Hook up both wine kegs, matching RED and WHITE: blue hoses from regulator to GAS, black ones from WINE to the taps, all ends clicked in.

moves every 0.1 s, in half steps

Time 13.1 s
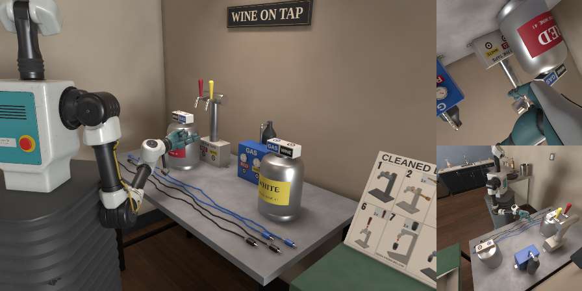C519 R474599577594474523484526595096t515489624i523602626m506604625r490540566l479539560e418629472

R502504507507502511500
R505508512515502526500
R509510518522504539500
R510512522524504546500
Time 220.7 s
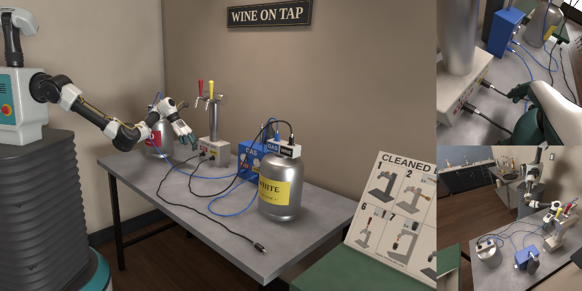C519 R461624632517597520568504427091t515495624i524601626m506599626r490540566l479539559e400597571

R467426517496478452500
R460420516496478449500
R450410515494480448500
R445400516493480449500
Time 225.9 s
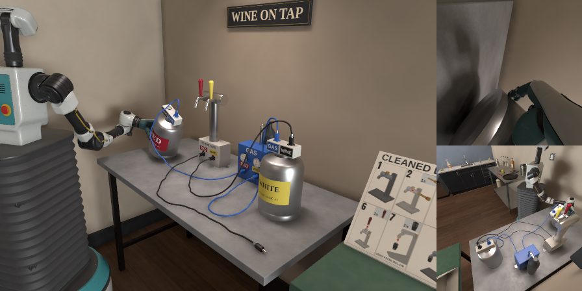C519 R417628676562540433574498567096t511482621i523601626m506601626r490540565l478539558e343616619

Rt504512504r500500497l501501498
Rr500501498l501501498
Rt506512504r500501498
R497498500t505509503i501498500l500500499
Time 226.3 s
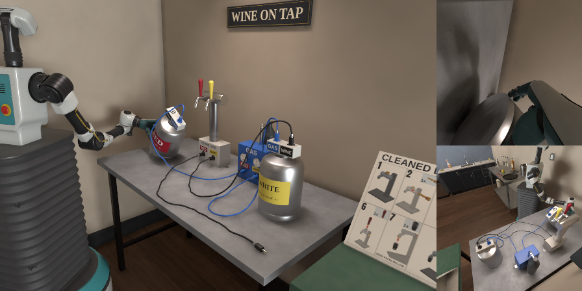C519 R417628677562541433574498567096t512488623i523601626m506600626r490541562l479540556e344616619

Rt503509503i501499501
Rt504502501i501503499m500503499r500500502l500499502
Rt505500500i500505499m500504499l500500502
Rt502497499l500500502
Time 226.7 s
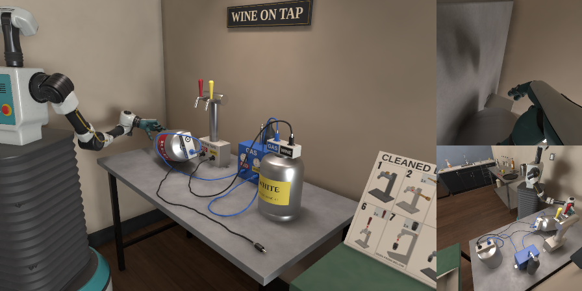C519 R417629677562541433574498567096t515491624i524604625m506603625r490541564l479539558e343616619

Rr500500502l500500502
hold
hold
hold
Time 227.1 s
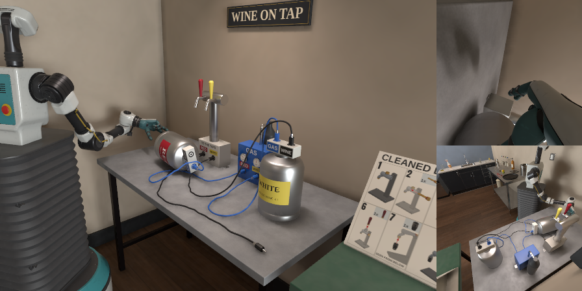C519 R417628677562541433574498567096t515489623i524604625m506604625r490541565l478539559e343616619

hold
hold
hold
hold
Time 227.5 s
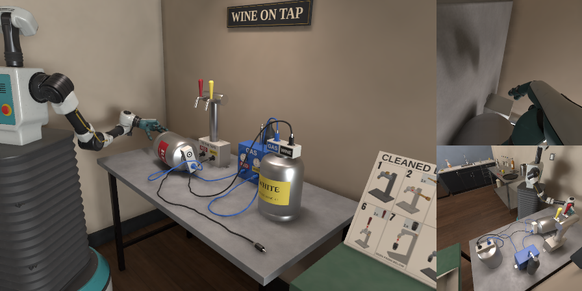C519 R417628677562541433574498567096t515489623i524604625m506604625r490541566l478539559e343616619

hold
hold
hold
hold
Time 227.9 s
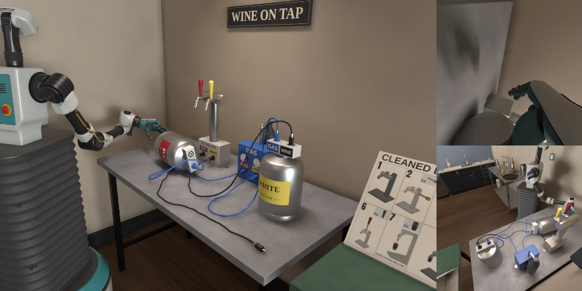C519 R417628677562541433574498567096t515489623i524604625m506604625r490541566l478539559e343616619

hold
R497480497509498511500t500503501i500498501m500498500
R495462496520498520500t500509501i500488500m500488500
R494446492529496527500
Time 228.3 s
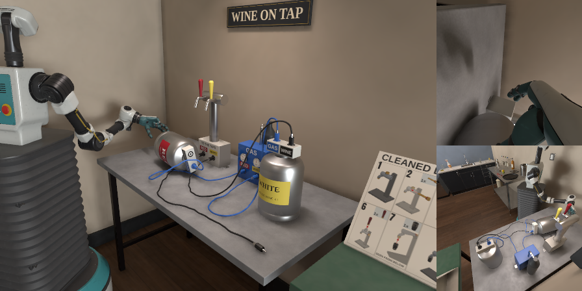C519 R416624677558553438573498568087t515495624i523596626m506597625r490541566l478539559e343617619

R491438489534492534500i500497499m500495500
R489432488538486535500t500505500i500499500m500498500
R488430487540484534500t500512501i500494501m500494500r500500499l500500499
R487426481539480531500t500502500i500498500m500499500r500500501l501500500
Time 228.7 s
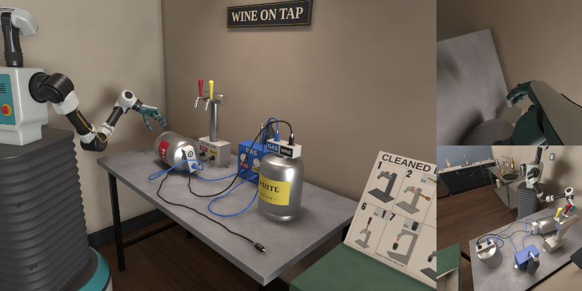C519 R414612675546580462566497575071t515504625i524590626m506591625r490541565l478539559e347617617

R491420477540478526500t500499500
R495418472539476522500m500502500l500500501
R502414470536476520500i500501500
R506416471531478516500
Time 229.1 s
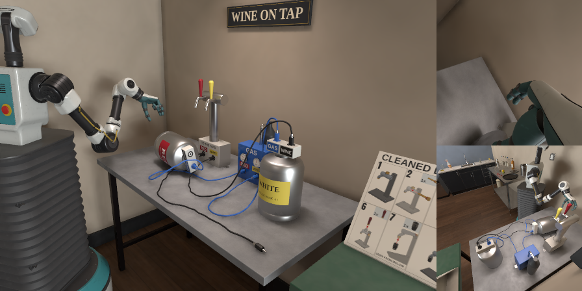C519 R414596671537593493554485583076t515501625i524593625m506592625r490541566l478539560e363616610

R509426477524482512500
R503454487
R498480496503496503500
hold
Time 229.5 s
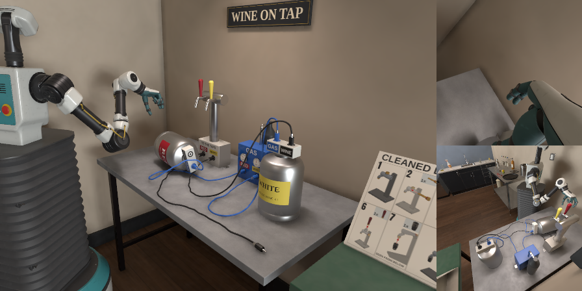C519 R415588669533594503549480585076t515501625i524593625m506592625r490541566l478539560e378611602

hold
hold
R498498499
hold
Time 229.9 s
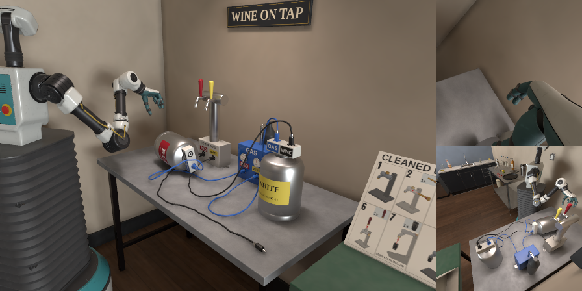C519 R415588669533594503549480585076t515501625i524593625m506592625r490541566l478539560e379611602

R497498500
R497498500
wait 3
B497501495
B488505482
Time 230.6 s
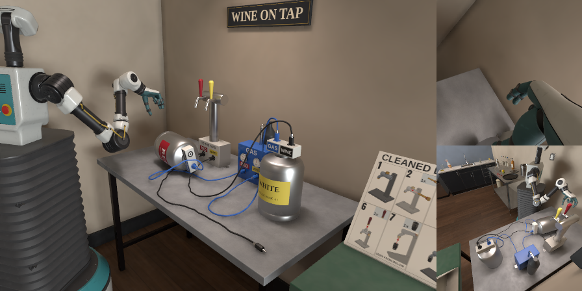C519 R415589668533594502549481585076t515501625i524593625m506592625r490541566l478539560e379611601

B475510465
B464515450
B459517441
B458518439
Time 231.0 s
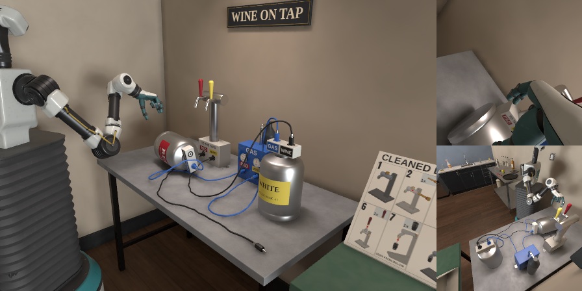C519 R416588638533594498560480577076t515501625i524593625m506592625r490541566l478539560e372611577

B462517444
B470513457
B482507474
hold
